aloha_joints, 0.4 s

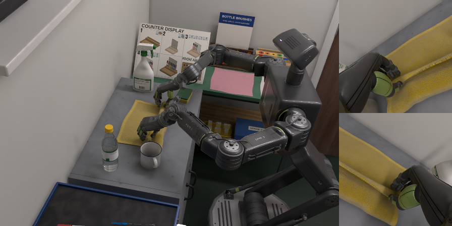R joints 81 38 -78 104 -134 81 -101, 566 -123 40, 10 11 -99, 98 -18 8, 15, tips 16 33 124, 21 63 127, 4 63 126, -14 64 124, -29 66 111. L joints 91 34 -91 88 63 -56 55, 615 96 37, 6 -14 -99, -98 18 -8, 15, tips 16 -33 124, 21 -63 127, 4 -64 125, -14 -62 122, -29 -64 111. Torso joints 364. Camera 558 1366 1171, -2 -78 -62, -100 -3 6
[1.584, 0.600, -1.593, 1.544, 1.094, -0.973, 0.960, 0.16, 0.016, -0.033, 0.124, 0.021, -0.063, 0.127, 0.004, -0.064, 0.125, -0.014, -0.062, 0.122, -0.029, -0.064, 0.111, 1.416, 0.656, -1.363, 1.821, -2.341, 1.413, -1.770, 0.15, 0.016, 0.033, 0.124, 0.021, 0.063, 0.127, 0.004, 0.063, 0.126, -0.014, 0.064, 0.124, -0.029, 0.066, 0.111, 0.364]

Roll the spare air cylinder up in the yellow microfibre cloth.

[1.571, 0.555, -1.588, 1.457, 1.110, -0.952, 0.916, 0.40, 0.015, -0.020, 0.124, 0.021, -0.074, 0.125, 0.004, -0.074, 0.125, -0.012, -0.074, 0.121, -0.028, -0.075, 0.110, 1.411, 0.639, -1.368, 1.748, -2.344, 1.368, -1.807, 0.41, 0.015, 0.019, 0.124, 0.021, 0.073, 0.125, 0.004, 0.074, 0.125, -0.013, 0.074, 0.122, -0.027, 0.076, 0.109, 0.364]
